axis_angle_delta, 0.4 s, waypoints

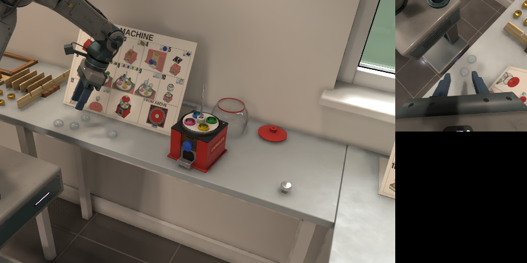R 78 421 96, -32 -35 -88, -74 67 0, 48. Base. Camera 780 -420 718, -29 78 -56, 92 39 7

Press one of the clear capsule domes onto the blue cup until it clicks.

position: -1.9 -0.7 -3.5; rotation: -0.72 0.63 0.30 1.7
base: 0.0 0.0 0.0
